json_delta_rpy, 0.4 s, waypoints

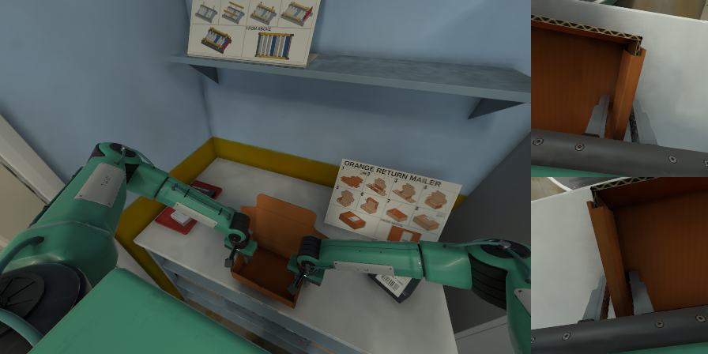R 445 33 21, 0 0 -100, 2 100 0, 25. L 436 267 20, 0 0 -100, 2 100 0, 25. Base. Camera 133 36 766, 68 30 -66, 41 -91 0

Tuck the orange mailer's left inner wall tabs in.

{"right": {"position": {"x": -8.3, "y": 2.0, "z": 70.4}, "rotation": {"roll": -4.6, "pitch": 0.0, "yaw": -0.5}}, "left": {"position": {"x": 3.2, "y": -2.4, "z": 69.2}, "rotation": {"roll": 4.4, "pitch": 0.0, "yaw": 0.0}}, "base": {"forward": 0.0, "left": 0.1, "turn_left": 0.0}}
